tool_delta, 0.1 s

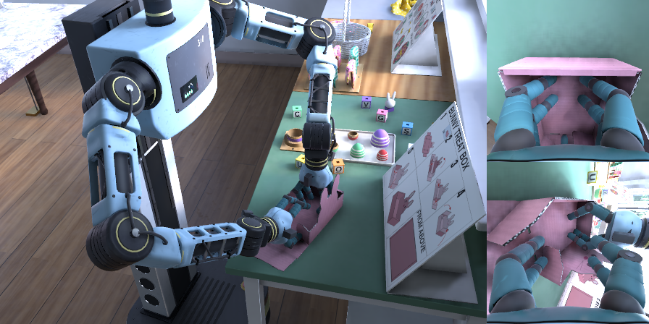R 76 855 883, 54 47 70, 28 -88 38, 66, tips 19 -41 131, 19 41 131, -19 41 131, -19 -42 131. L 136 892 981, 0 100 0, 79 0 -61, 32, tips 19 24 131, 19 -24 131, -19 -24 131, -19 24 131. Base. Camera 1648, -4 60 80, 100 7 0

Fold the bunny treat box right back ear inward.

R490508516500500500500t500500500i500500500m500501500r500500500 L500500510500500500503t500501501i500498501m500498501r500502501 B500500500
